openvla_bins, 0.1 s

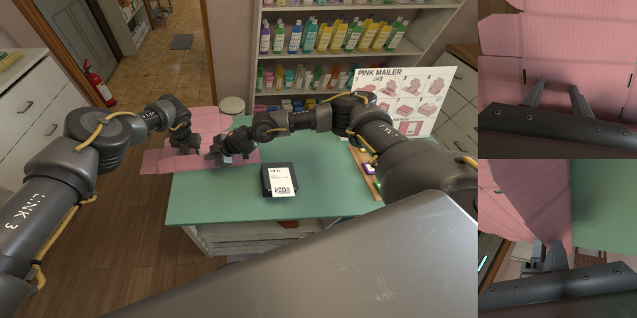R -123 -6 743, -67 26 70, 11 96 -25, 0. L -206 -31 814, 1 42 91, 100 5 -3, 50. Base. Camera 659, 0 -58 -81

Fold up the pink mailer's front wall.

132 129 118 131 127 127 56 128 128 128 128 128 128 117 128 128 128
